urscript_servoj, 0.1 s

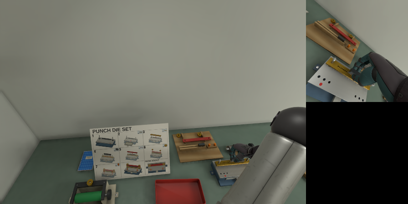R joints 53 47 -3 99 -106 -33 61, 434 -355 99, 0 0 -100, 100 2 0, 9, tips 15 34 124, 24 58 125, 6 58 126, -10 43 56, -22 42 51. Torso joints 766. Base. Camera 28 143 845, 79 -8 -61, -10 -100 0
servoj([0.9235, 0.8277, -0.0453, 1.7238, -1.8553, -0.5743, 1.0579])
rq_move(232)
set_thumb([0.015, 0.034, 0.124])
set_index([0.024, 0.058, 0.125])
set_middle([0.006, 0.058, 0.126])
set_ring([-0.010, 0.043, 0.056])
set_little([-0.022, 0.042, 0.051])
set_torso([0.766])
set_base([0.000, 0.000, 0.0000])

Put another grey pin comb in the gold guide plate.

servoj([0.9259, 0.8275, -0.0469, 1.7235, -1.8564, -0.5771, 1.0575])
rq_move(255)
set_thumb([0.017, 0.055, 0.116])
set_index([0.022, 0.049, 0.122])
set_middle([0.005, 0.047, 0.121])
set_ring([-0.010, 0.042, 0.056])
set_little([-0.021, 0.041, 0.051])
set_base([0.000, 0.000, -0.0001])
